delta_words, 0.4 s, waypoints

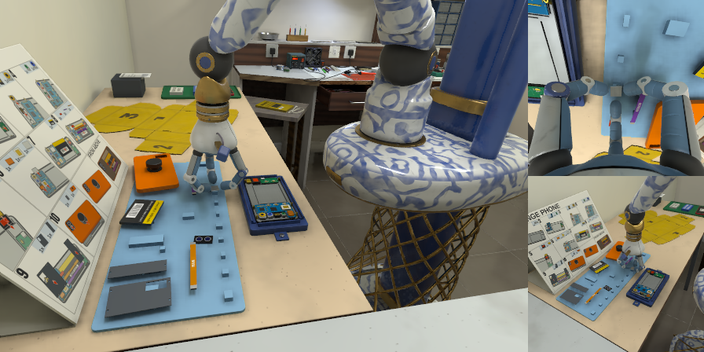R -86 343 583, -1 100 0, -98 -1 20, 25, tips 0 -20 133, 18 10 133, -18 10 133. Base. Camera 360, 2 47 88, 100 -5 0

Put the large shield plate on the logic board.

R down 6 close 1t500500500i499500500m501500500 B500500500
